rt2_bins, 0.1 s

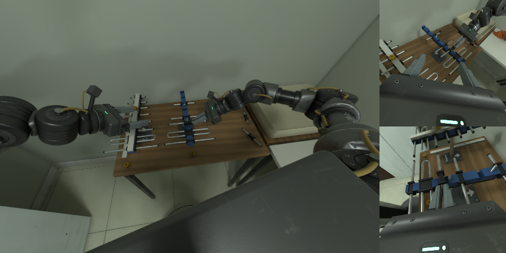R 507 -201 171, 19 80 -57, 98 -22 2, 6. L 489 36 320, 36 -77 -53, -90 -43 0, 80. Base. Head -21 53. Camera 120 -26 684, 57 -21 -80, -35 -94 0

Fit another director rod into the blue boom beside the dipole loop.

0 128 128 126 128 128 128 254 128 128 128 128 128 128 69 128 128 128 128 128
